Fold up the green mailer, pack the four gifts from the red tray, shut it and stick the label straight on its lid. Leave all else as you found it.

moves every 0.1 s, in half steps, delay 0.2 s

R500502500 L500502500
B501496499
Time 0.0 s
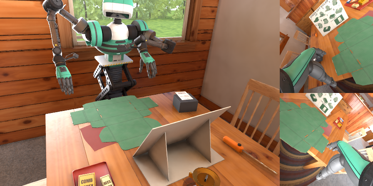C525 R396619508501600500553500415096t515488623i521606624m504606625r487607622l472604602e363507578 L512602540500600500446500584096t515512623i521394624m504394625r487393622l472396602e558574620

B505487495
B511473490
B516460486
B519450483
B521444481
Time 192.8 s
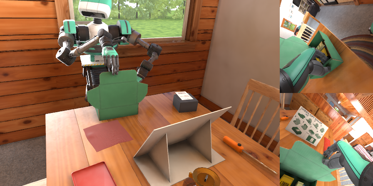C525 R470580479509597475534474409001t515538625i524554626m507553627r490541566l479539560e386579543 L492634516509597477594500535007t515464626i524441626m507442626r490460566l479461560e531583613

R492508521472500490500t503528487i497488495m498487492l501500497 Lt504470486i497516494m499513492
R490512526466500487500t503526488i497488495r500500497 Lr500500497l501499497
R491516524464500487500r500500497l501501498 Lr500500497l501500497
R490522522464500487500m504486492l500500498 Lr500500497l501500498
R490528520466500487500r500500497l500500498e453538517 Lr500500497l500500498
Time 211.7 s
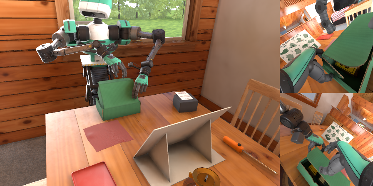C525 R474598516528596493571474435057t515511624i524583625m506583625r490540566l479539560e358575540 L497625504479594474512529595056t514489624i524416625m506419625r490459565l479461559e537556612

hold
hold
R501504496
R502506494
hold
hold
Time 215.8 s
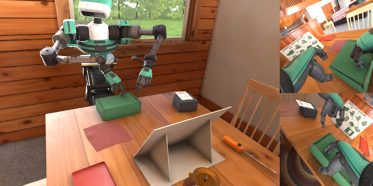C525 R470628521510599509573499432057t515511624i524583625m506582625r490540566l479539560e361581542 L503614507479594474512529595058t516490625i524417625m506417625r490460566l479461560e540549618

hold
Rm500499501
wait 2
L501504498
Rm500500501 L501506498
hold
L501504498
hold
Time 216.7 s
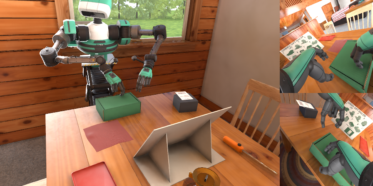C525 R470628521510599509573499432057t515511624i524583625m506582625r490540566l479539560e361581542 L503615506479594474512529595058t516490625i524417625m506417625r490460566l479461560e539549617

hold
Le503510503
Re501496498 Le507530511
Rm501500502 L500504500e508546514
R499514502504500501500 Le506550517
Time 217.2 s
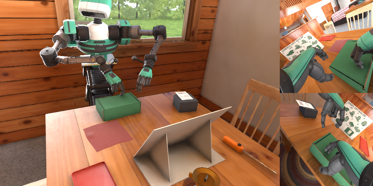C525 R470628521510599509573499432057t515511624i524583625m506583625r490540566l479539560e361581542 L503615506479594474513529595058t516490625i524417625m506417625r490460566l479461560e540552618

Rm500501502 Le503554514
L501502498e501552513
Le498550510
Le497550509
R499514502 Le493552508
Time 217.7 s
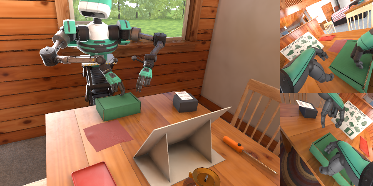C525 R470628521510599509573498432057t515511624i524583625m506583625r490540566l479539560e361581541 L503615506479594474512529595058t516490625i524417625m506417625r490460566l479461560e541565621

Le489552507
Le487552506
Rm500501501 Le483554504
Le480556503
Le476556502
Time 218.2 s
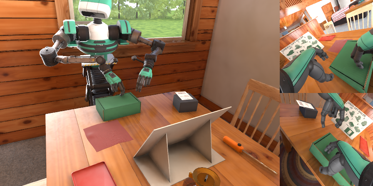C525 R470628522510599509573498432057t515511624i524583625m506583625r490540566l479539560e361581541 L503615506479594474513529595058t516490625i524417625m506417625r490460566l479461560e538580623

Rm500501502 L501502498e470558500
Rm500502502 Le465560497
L501502498498500499500e459558495
Le454558491
L501502498e447558487
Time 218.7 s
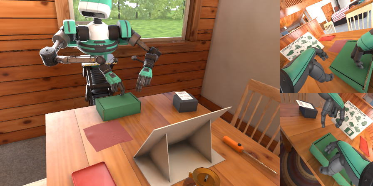C525 R470628522510599509573499432057t515511624i524583625m506583625r490540566l479539560e361581541 L503615506479594474513529595058t516490625i524417625m506417625r490460566l479461560e529595623

Le441556482
Le435550480
L501504498e436542478
Le457524484
L501504498
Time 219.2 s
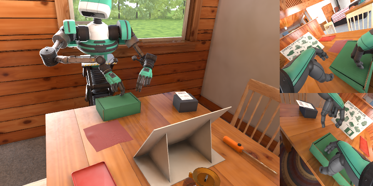C525 R470628522510599509573499432057t515511624i524583625m506583625r490540566l479539560e361581541 L503615506479594473513530595058t516490625i524417625m506417625r490460566l479461560e514609619

hold
Rm500502501
hold
R497498501t500505500i500495500m500496500 L504488500t499496500i500504500m500504500
R489460496m500495500 L511450504t499490500i500510500m500510500
R482426485500496500500t500505500i500495500 L521422512500498500500t500497500i500504500m500504500
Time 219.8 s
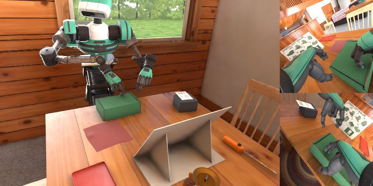C525 R469628522510599509573499432057t515511624i524583625m506583625r490540566l479539560e360580541 L503615506479594474513529595057t515490625i524417625m506417625r490460566l479461560e512610618

R473418469496488499500t500504500i500495500m500495500 L532424523503492499500t501493499i500503499m500503499r500499499l500500499
R466440453495478496500t500504500i500495500m500495500 L545450534504486495500t500498500i500503500m500503500r500499500l500501500
R458470429493468495500t500504500i500495500m500495500 L563478543505480491500t500496500i500505500m500505500
R453490414491460495500t500504500i500496500m500495500 L573502551507476488500t500497500r500500501
R451498407489454494500t500504500i500496500m500495500 L580514555507472488500t500492499i500503500r500500499l500500499
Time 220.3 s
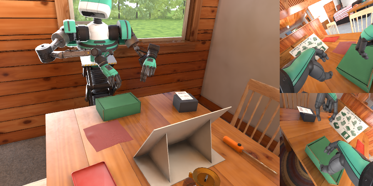C525 R463613514510599508581497441041t515518624i524574625m506575625r490540566l479539560e353574541 L511599512483595474507528596040t515481624i524425625m506426625r490459566l479461559e518605619

R449500406488452493500t500504500i500496500m500495500 L581518558506472489500t500499500i500501500r500501500l500499500
R450502405486452493500t500504500i500496500m500495500 L580518560502474490500t500497500i500502500m500502500
R450502405486452493500t500504500i500496500m500495500 L580522560495478490500t500502500i500499500m500500501r500500501
R450500405487452495500t500505500i500496500m500495500 L580526560489482489500t500501500i500499500m500499500e500518575
R457500420489460496500t500505500i500496500m500495500 L580530560484488492500i500499500m500499500e488522579
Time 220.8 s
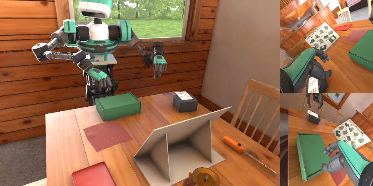C525 R450612489514599503597487478029t515524624i524568625m506567625r490540566l479539560e353574541 L533602526499597474486525596032t515476624i524429625m506429625r490460566l479461560e523607635

R476500455493478495500t500505500i500496500m500495500 L580534560478492492500
R490502486496492499500t500505500i500496500m500495500 L579536562473496492500
Rt500505500i500496500m500495500 L577538563469498493500
Rt500505500i500496500m500495500 L578538561467498492500
R500504500t500505500i500495500m500495500 L579542562465498491500
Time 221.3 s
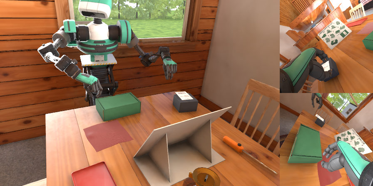C525 R444611476518598501598482502014t515531625i524562625m506559625r490540566l479539560e362573539 L554609541509590457481544588034t515477624i524428625m506428625r490460566l479461560e517612657

Rt499505500i500495500m500495500 L568536551470498493500e471510538
Rt499505500i500495500m500495500 L540520530484498496500
Rt500505500i500495500 L512506509494500498500
Rt500505500i500495500
Rt501506498i499497499m500497498r500500499
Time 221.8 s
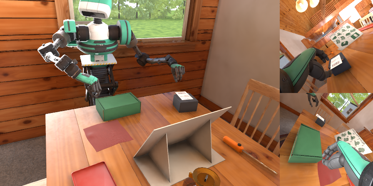C525 R444611476517598500598483502000t515539625i524555625m506552626r490540566l479539560e361573539 L569615553514577437483564575034t515477624i524428625m506428625r490460566l479461560e511615666

Rt501513495i498494498m499493497r500500497l500500498
Rt502517493i498492497m499492496l501500497
R499500502t501508497i499497498m500496498r500500497
R499500504t500503499i500499499m500499499r500500497l501501497
Rr500500497
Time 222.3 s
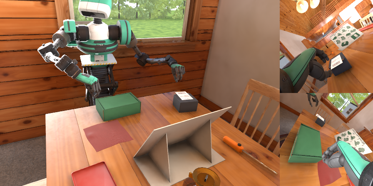C525 R444612476517598500598483502000t515543624i524551625m506549625r490540563l479539557e361573539 L569616553514577437483564575034t515477624i524428625m506428625r490460566l479461560e511615666

Rt500503499r500501498l500500498
Rm500498499l500500499 L499502502
Rr500501499 L500504500
Rr500501500 L500528487490500498500
L500556472477500493500
L501568464472500494500
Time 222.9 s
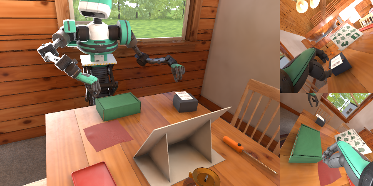C525 R443611477517598500598483502000t515543624i524552625m506550625r490541560l479540554e361573539 L569616552514576437483565574034t515477624i524428625m506428625r490460566l479461560e510615665

L504558461476498495500
L507538458484498496500
R500502500 L507520458493500497500
L508508460
L510504463
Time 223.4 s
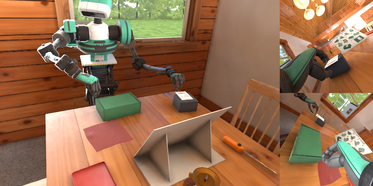C525 R443611476517598500598483502000t515542624i524552625m506550625r490541560l479540554e361573539 L570628542517562423485578560034t515477624i524428625m506428625r490460566l479461560e502622651

L506504472
L502502488
hold
hold
hold
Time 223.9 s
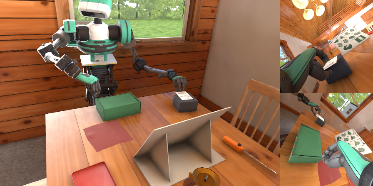C525 R443611476517598500598483502000t515542624i524552625m506550625r490541560l479540554e361573539 L572629535517562423486578560034t515477624i524428625m506428625r490460566l479461560e504621646

hold
hold
L502502501
hold
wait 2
Lt500496500i500504500m500504500
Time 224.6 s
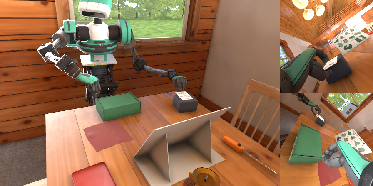C525 R444611476517598500598483502000t515542624i524552625m506550625r490541560l479540554e361573539 L572629535517562423486578560034t515477624i524428625m506428625r490460566l479461560e504621646

Lm500505500
Lt500496500i500505500m500505500
Lt500496500i500505500m500505500
Li500505500m500505500
Lt500497500i500505500m500505500
Lt500496500i500505500m500505500
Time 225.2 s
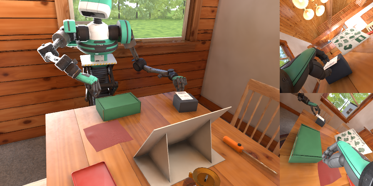C525 R443611476517598500598483502000t515542624i524552625m506550625r490541560l479540554e361573539 L572629535517562423486578560021t515472624i524436625m506436625r490460566l479461560e504621646

Li500505500m500505500
Lt500496500i500505500m500505500
Lt500496500i500505500m500505500
Lt500496500i500505500m500505500
Lt500496500i500505500m500505500
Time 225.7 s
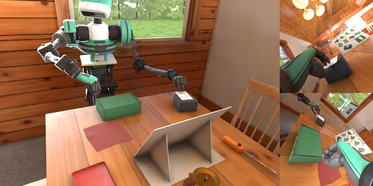C525 R443611476517598500598483502000t515542624i524552625m506550625r490541560l479540554e361573539 L572629535517562423486578560008t515466624i524443626m506444625r490460566l479461560e504621646

Lt499496500i500505500m500504500
Lt499495500m500501500
Lt500496499i499502499m500503499r500500499
Lt501490496i498504498m499505497r500500497l500500498
Lt502486494i498506496m499508495l501500497
